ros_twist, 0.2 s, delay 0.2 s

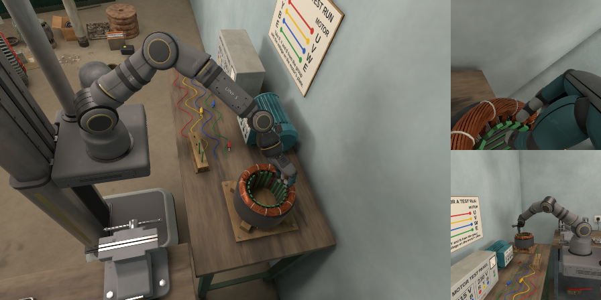R 577 -260 982, 9 -19 -98, 44 -87 21, 6, tips 13 26 104, 13 52 105, 5 37 63. Base. Camera 241 -567 1653, 22 55 -81, 97 -23 11

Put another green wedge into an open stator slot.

twist: {linear: {x: 0.000, y: 0.000, z: 0.000}, angular: {x: 0.00, y: 0.00, z: 0.00}}
gripper: {position: 0.006}
thumb: {thumb_x: 0.000, thumb_y: 0.000, thumb_z: 0.000}
index: {index_x: 0.000, index_y: 0.000, index_z: 0.000}
middle: {middle_x: 0.000, middle_y: 0.000, middle_z: 0.000}
cmd_vel: {linear: {x: 0.000, y: 0.000}, angular: {z: 0.00}}
